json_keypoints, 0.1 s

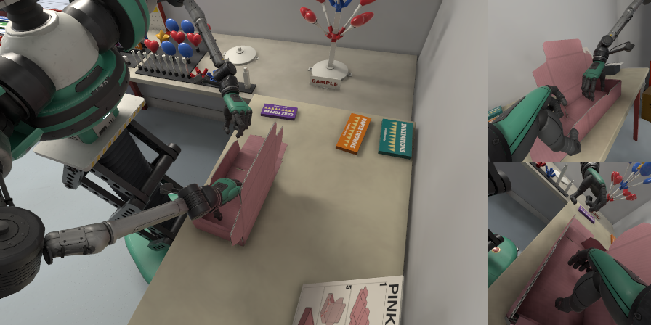R 393 -38 37, 4 1 -100, 5 100 1, 72, tips 15 3 124, 21 91 125, 4 90 125, -13 91 122, -27 91 109. L 334 168 94, 8 -62 -78, -78 44 -43, 34, tips 15 -13 110, 15 -81 111, 6 -44 74, -10 -40 66, -21 -39 60. Base. Camera 670 -374 773, -30 53 -79, 92 37 -11
{"right": {"points": [388.0, -38.4, 156.5, 390.6, -83.8, 36.2, 395.0, 8.3, 36.9], "thumb": [15.2, 3.2, 124.2], "index": [21.1, 90.6, 125.4], "middle": [3.6, 90.4, 124.9], "ring": [-12.6, 91.0, 121.7], "little": [-26.9, 90.5, 108.7]}, "left": {"points": [324.4, 242.8, 187.7, 313.0, 180.2, 82.5, 355.1, 156.4, 105.8], "thumb": [15.4, -13.4, 109.6], "index": [15.1, -80.6, 110.8], "middle": [6.0, -43.5, 74.3], "ring": [-9.9, -40.1, 65.9], "little": [-21.3, -38.8, 59.7]}, "base": [0.0, 0.0, 0.000]}

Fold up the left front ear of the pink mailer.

{"right": {"points": [387.8, -38.4, 135.2, 390.8, -83.8, 15.0, 395.2, 8.5, 15.8], "thumb": [15.4, 3.2, 124.2], "index": [21.1, 91.4, 125.4], "middle": [3.6, 90.5, 124.9], "ring": [-12.7, 90.7, 121.6], "little": [-27.6, 92.1, 108.3]}, "left": {"points": [324.6, 243.1, 186.6, 313.3, 180.5, 81.3, 355.5, 156.6, 104.8], "thumb": [15.3, -13.7, 110.1], "index": [15.1, -80.5, 111.6], "middle": [6.0, -43.6, 74.2], "ring": [-10.1, -40.1, 66.2], "little": [-20.9, -38.8, 59.6]}, "base": [0.0, 0.1, 0.000]}
